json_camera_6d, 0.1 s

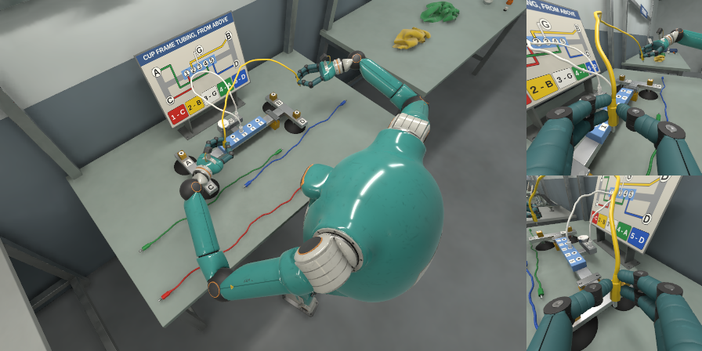R 156 -404 1256, -93 25 28, -10 -89 45, 6, tips 0 -10 142, 12 12 145, -12 14 146. L -141 -115 1075, 35 -69 64, 93 35 -13, 6, tips 0 11 142, 12 -11 145, -12 -14 145. Base. Camera 1040, 1 -53 -85
{"right": {"position": [0.156, -0.404, 1.256], "rotation": [-0.359, -0.389, -0.849, -0.104, -0.887, 0.450], "gripper": 0.006, "thumb": [0.000, -0.010, 0.142], "index": [0.012, 0.012, 0.145], "middle": [-0.012, 0.014, 0.146]}, "left": {"position": [-0.141, -0.115, 1.075], "rotation": [0.137, -0.635, -0.760, 0.926, 0.355, -0.130], "gripper": 0.006, "thumb": [0.000, 0.011, 0.142], "index": [0.012, -0.011, 0.145], "middle": [-0.012, -0.014, 0.145]}, "base": [0.000, 0.000, 0.000]}

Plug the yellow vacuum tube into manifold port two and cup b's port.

{"right": {"position": [0.126, -0.410, 1.263], "rotation": [-0.234, -0.451, -0.861, -0.018, -0.884, 0.468], "gripper": 0.000, "thumb": [0.000, 0.011, 0.131], "index": [0.012, -0.006, 0.136], "middle": [-0.012, -0.007, 0.136]}, "left": {"position": [-0.136, -0.142, 1.094], "rotation": [0.087, -0.590, -0.802, 0.955, 0.280, -0.102], "gripper": 0.000, "thumb": [0.000, -0.010, 0.131], "index": [0.012, 0.007, 0.136], "middle": [-0.012, 0.006, 0.136]}, "base": [0.000, 0.000, 0.000]}
